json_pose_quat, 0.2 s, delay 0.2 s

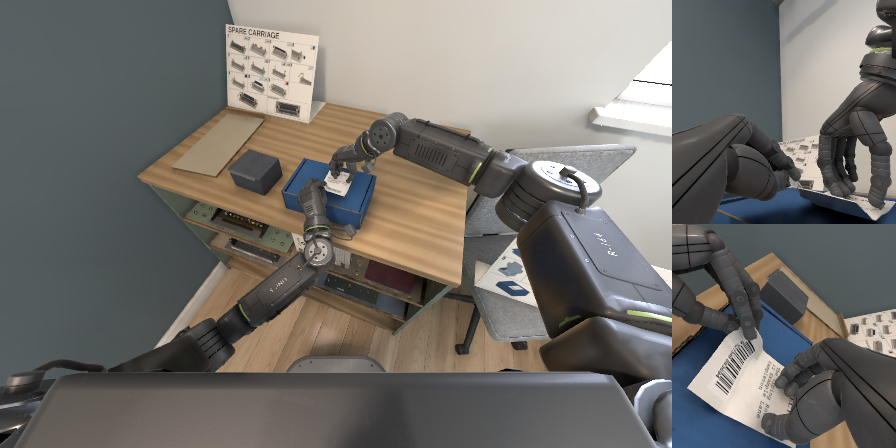R 611 -20 891, 4 4 -100, 50 87 5, 26, tips 13 20 104, 17 59 105, 3 58 105, -11 59 102, -23 61 92. L 563 35 908, 92 -22 -31, -38 -51 -77, 0, tips 9 -40 102, 18 -38 104, 3 -45 107, -10 -42 102, -23 -44 92. Base. Head 0 54. Camera 126 -1 1340, 58 0 -82, 0 -100 0
{"right": {"position": [0.611, -0.020, 0.891], "rotation": [0.012, 0.257, 0.966, 0.024], "gripper": 0.026, "thumb": [0.013, 0.020, 0.104], "index": [0.017, 0.059, 0.105], "middle": [0.003, 0.058, 0.105], "ring": [-0.011, 0.059, 0.102], "little": [-0.023, 0.061, 0.092]}, "left": {"position": [0.563, 0.035, 0.908], "rotation": [0.202, -0.673, 0.450, -0.551], "gripper": 0.000, "thumb": [0.009, -0.040, 0.102], "index": [0.018, -0.038, 0.104], "middle": [0.003, -0.045, 0.107], "ring": [-0.010, -0.042, 0.102], "little": [-0.023, -0.044, 0.092]}, "base": [0.000, 0.000, 0.000], "head": [-0.001, 0.950]}

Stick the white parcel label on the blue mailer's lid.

{"right": {"position": [0.620, 0.000, 0.888], "rotation": [0.013, 0.257, 0.966, 0.026], "gripper": 0.027, "thumb": [0.013, 0.020, 0.105], "middle": [0.003, 0.059, 0.106], "little": [-0.023, 0.060, 0.092]}, "left": {"position": [0.562, 0.035, 0.908], "thumb": [0.014, -0.052, 0.097], "index": [0.017, -0.033, 0.102], "middle": [0.004, -0.037, 0.103]}, "head": [-0.001, 0.949]}
